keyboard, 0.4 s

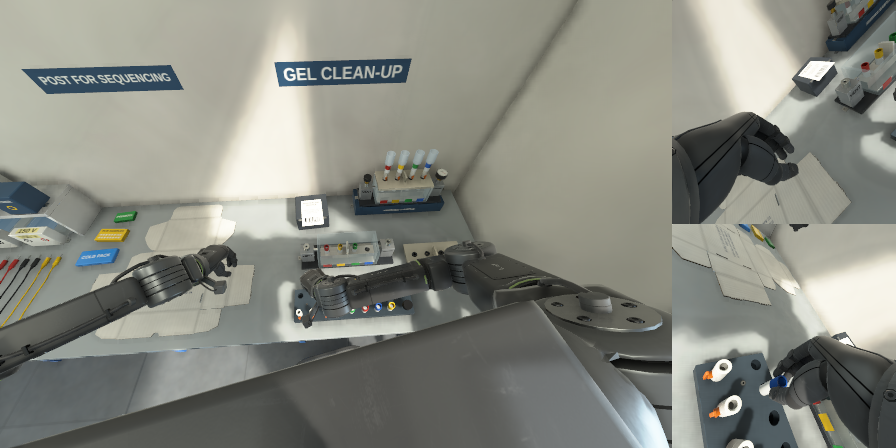R -71 671 208, 0 100 0, -63 0 77, 11, tips 13 27 105, 20 50 106, 6 51 105, -8 33 55, -18 33 50. L -277 551 230, 0 100 0, -6 0 -100, 12, tips 12 -27 105, 20 -52 105, 6 -51 105, -8 -34 55, -18 -33 50. Base. Head -14 56. Camera 1531, 0 83 56, 100 0 0

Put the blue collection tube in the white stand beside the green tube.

R> d3 r41 w4 e1 x11 thumb 1 4 -1 index -1 -1 -1 middle 0 -2 0 ring 0 0 -3 little 0 0 -2
